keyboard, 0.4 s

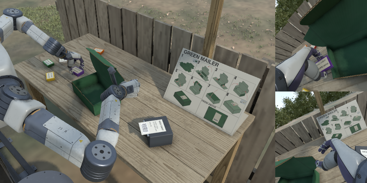R -54 758 969, -23 53 81, 96 0 27, 32, tips 15 23 125, 23 70 125, 6 70 125, -10 40 66, -21 38 59. L -350 826 1186, 0 100 0, -63 0 -77, 45, tips 15 -16 124, 24 -76 126, 6 -76 125, -11 -42 56, -22 -42 51. Base. Camera 956, 0 64 77, 100 1 0

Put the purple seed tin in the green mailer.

L> d65 f2 s62 e7 x15
